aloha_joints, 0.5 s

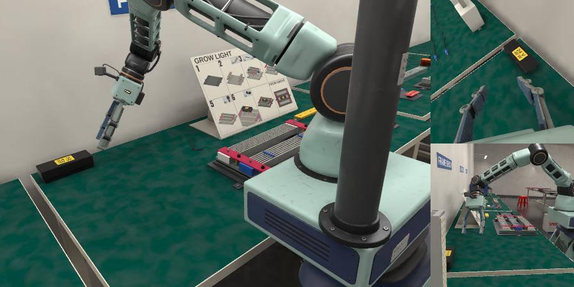R joints -31 58 -45 83 80 71 72, 633 192 918, 10 56 -83, 93 -34 -12, 80. Torso joints 371. Base. Camera -252 499 1302, 71 -56 -43, -64 -77 -5
[-0.541, 1.014, -0.780, 1.447, 1.397, 1.246, 1.253, 0.58, 0.371, 0.000, 0.000, 0.000]

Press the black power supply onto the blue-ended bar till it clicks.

[-0.400, 1.229, -0.640, 0.978, 1.505, 1.246, 1.029, 0.58, 0.371, 0.000, 0.000, 0.000]
